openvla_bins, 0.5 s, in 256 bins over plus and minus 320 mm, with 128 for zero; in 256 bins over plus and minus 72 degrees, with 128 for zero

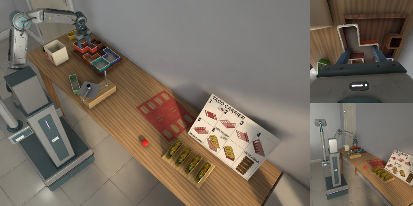R -502 -412 1766, -8 60 79, 61 -60 52, 70. Base. Camera 1300, 7 -60 -80

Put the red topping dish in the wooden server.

125 128 131 127 132 133 175 128 128 128
